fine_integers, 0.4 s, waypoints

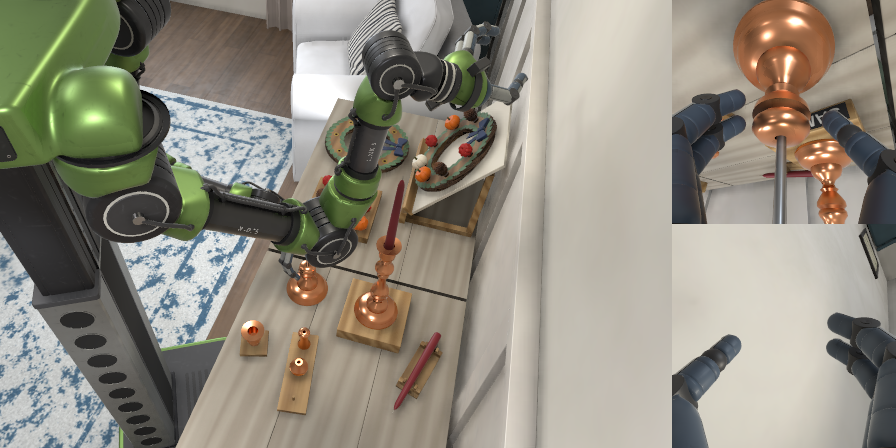R 691 -100 802, 84 53 -8, -44 77 46, 70, tips 0 -44 145, 12 43 147, -12 43 147. L 402 48 101, 17 -36 -92, 92 39 2, 62, tips 0 40 145, 12 -39 146, -12 -39 146. Base. Camera 219 -777 1279, 19 62 -76, 97 -24 5
69128,-9972,80242,-667,17112,7869,6979,0,-4431,14526,1151,4258,14682,-1152,4259,14682,40154,4822,10113,15446,23094,-2922,6179,0,4011,14505,1151,-3854,14611,-1152,-3904,14647,0,0,0

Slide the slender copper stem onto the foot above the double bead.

69126,-10010,80234,-641,17113,7889,7113,0,-4559,14559,1151,4294,14684,-1152,4294,14684,38437,8768,12940,15443,23096,-2922,6300,0,4047,14506,1152,-3902,14613,-1152,-3927,14651,1,84,3
